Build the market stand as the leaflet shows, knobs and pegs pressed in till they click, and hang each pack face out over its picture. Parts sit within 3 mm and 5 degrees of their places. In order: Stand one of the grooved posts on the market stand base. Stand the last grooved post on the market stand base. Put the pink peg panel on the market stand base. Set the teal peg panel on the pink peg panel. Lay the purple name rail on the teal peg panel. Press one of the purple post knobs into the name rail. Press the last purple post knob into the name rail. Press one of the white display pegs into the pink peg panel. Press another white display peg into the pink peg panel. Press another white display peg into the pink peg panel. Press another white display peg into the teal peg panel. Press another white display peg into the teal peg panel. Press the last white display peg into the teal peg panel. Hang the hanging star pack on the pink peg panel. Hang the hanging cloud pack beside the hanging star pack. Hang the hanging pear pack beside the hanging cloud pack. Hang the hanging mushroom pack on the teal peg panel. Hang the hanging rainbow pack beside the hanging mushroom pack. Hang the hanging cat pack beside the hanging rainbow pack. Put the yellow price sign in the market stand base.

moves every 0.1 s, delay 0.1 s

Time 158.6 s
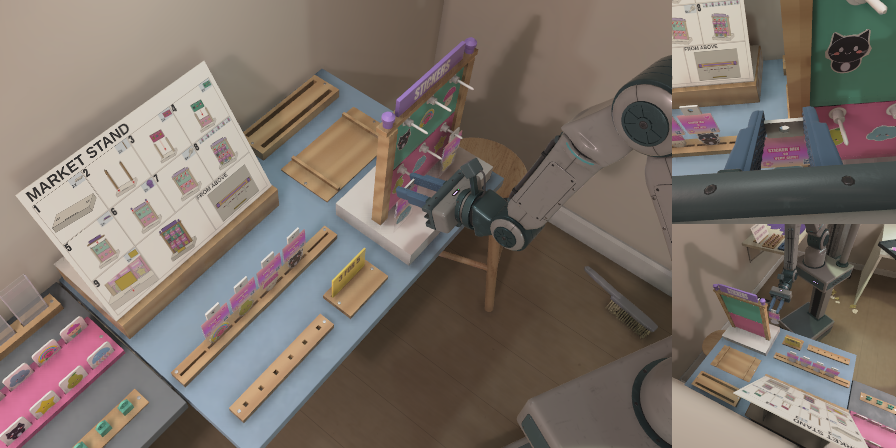C556 R536750443429534562566499576032e599646390

R537518537
R534520538
R531521538
R526520536
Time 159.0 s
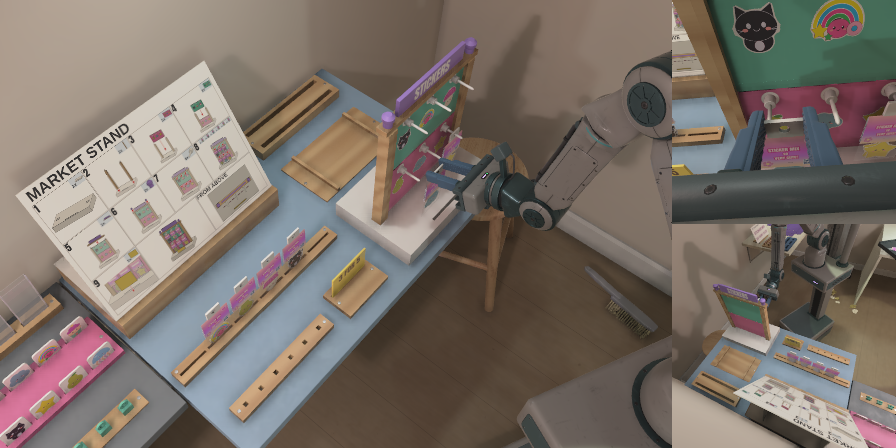C556 R550758458429534562565499576032e605653402

R515517529500501501500
R503514521
R497508510500500500500
R498502504
